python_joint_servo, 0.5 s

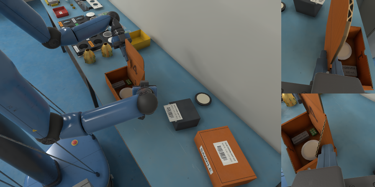R joints 16 -1 103 54 -88 -74, 501 -151 964, 38 73 -57, 89 -46 0, 0. L joints 4 18 78 56 -99 -91, 537 62 960, -4 -83 -56, -100 8 -4, 8. Torso joints 758. Base. Camera 218 -615 1578, 32 55 -77, 87 -50 0
right.servo_j([0.282, -0.012, 1.799, 0.941, -1.533, -1.283])
right.gripper.move(0.000)
left.servo_j([0.065, 0.318, 1.359, 0.981, -1.728, -1.593])
left.gripper.move(0.008)
torso.move(0.758)
base.move(0.000, 0.000, 0.000)

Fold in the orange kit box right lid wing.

right.servo_j([0.182, -0.168, 1.902, 0.927, -1.321, -1.199])
left.servo_j([0.070, 0.200, 1.506, 0.981, -1.634, -1.722])
left.gripper.move(0.000)
